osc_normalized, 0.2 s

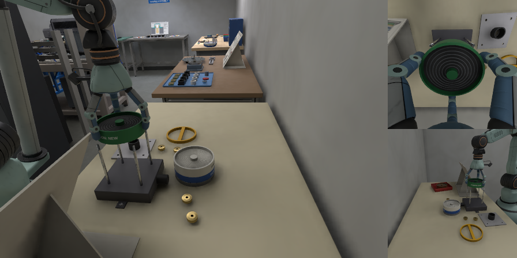R 293 55 195, -1 0 -100, 59 81 -1, 113, tips 0 -66 148, 56 32 148, -55 31 147. Base. Camera 500 -430 431, -4 88 -47, 100 2 -5

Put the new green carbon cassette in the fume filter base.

[-0.001, 0.002, -0.070, 0.000, 0.000, 0.000, -0.38, 0.000, 0.000, 0.000, 0.000, 0.000, 0.000, 0.000, 0.000, 0.000, 0.000, 0.000, 0.000]
